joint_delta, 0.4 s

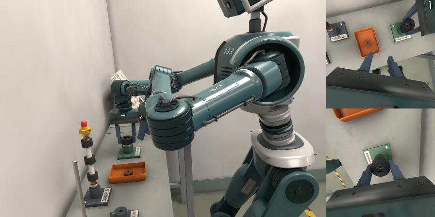R joints 69 13 -71 76 -112 96 141, 510 -25 63, 0 4 -100, 99 13 1, 48. L joints 74 42 -75 129 -117 91 63, 407 104 136, 36 -13 -93, -33 -94 0, 42. Torso joints 412. Base. Camera 235 903 441, 12 -96 -26, -99 -11 -8

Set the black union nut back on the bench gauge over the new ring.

R500499500498499499499515 B500500500
